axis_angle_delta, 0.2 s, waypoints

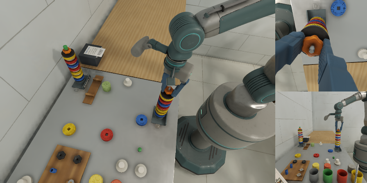R 412 234 240, 0 1 -100, 99 -12 0, 29. Camera 384 591 714, 21 -51 -83, -90 -44 4

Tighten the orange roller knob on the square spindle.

position: -0.4 -0.5 0.0; rotation: 0.00 0.00 -1.00 26.0; gripper: 2.0
